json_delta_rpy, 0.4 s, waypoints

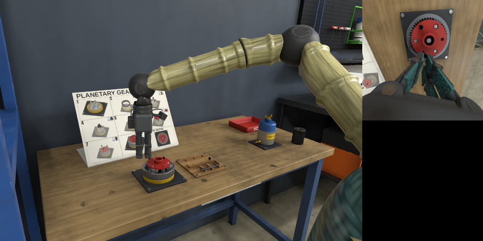R 765 22 103, 0 0 -100, -91 42 0, 8. Base. Camera 66 376 473, 77 -56 -31, -58 -81 3

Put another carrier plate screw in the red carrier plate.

{"arm": {"position": {"x": -0.2, "y": 1.6, "z": -7.1}, "rotation": {"roll": 0.1, "pitch": 0.0, "yaw": 0.0}, "grip": 0.00}, "base": {"forward": 0.2, "left": 0.0, "turn_left": 0.0}}
